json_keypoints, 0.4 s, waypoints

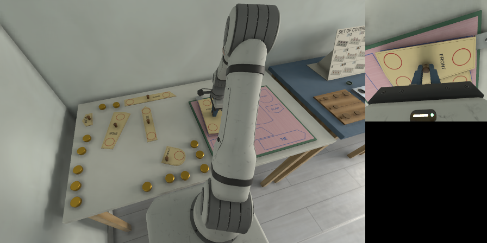R 521 -197 45, 0 0 -100, 98 -18 0, 17. Base. Camera -4 129 718, 60 -17 -78, -28 -96 0
{"arm": {"points": [521.7, -197.8, 164.8, 503.0, -194.0, 44.9, 539.4, -200.5, 44.7]}, "base": [0.0, 0.0, 0.000]}

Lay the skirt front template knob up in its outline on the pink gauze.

{"arm": {"points": [522.0, -201.4, 151.7, 504.8, -197.9, 31.7, 538.3, -203.9, 31.6]}, "base": [0.2, 0.0, 0.000]}
